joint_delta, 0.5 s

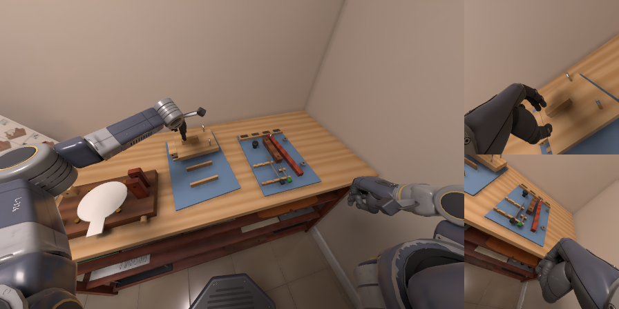R joints 106 42 -52 129 65 -105 -7, 304 -390 132, -1 0 -100, 100 1 -1, 0, tips 21 44 80, 17 48 124, 6 44 75, -10 40 66, -22 38 59. L joints 28 89 -89 71 50 -67 64, 684 162 134, 13 2 -99, -97 -22 -13, 34, tips 15 -22 124, 23 -71 125, 6 -71 125, -10 -40 66, -21 -39 59. Torso joints 559. Base. Camera 114 -7 572, 70 -6 -72, -9 -100 0

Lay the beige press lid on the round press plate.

R500502502501503499501500t500499500i500500500m500500499r500499500l500500500 L334476529200562515385499t500500500i500500500m500500500r500500500l499500500 B500500500
